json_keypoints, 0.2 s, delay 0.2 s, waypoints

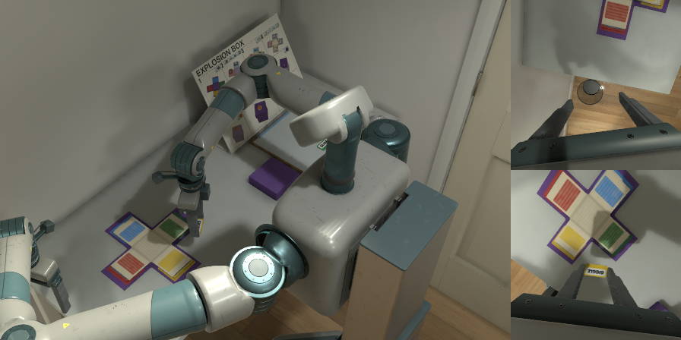R 453 38 82, -1 -1 -100, 54 -84 0, 53. L 555 467 119, -1 0 -100, -94 -35 0, 110. Base. Camera -356 746 1431, 44 -52 -73, -77 -64 0
{"right": {"points": [454.7, 39.8, 201.9, 433.8, 69.0, 81.8, 473.0, 7.8, 82.1]}, "left": {"points": [555.6, 466.7, 239.3, 494.0, 444.5, 119.6, 616.0, 489.4, 119.0]}, "base": [0.0, 0.0, 0.000]}

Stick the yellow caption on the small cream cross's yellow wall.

{"right": {"points": [459.6, 103.7, 201.0, 453.3, 134.6, 81.0, 466.1, 73.1, 80.9]}, "left": {"points": [555.9, 466.0, 240.2, 494.3, 443.7, 120.5, 616.3, 488.6, 120.0]}, "base": [0.1, 0.1, 0.000]}
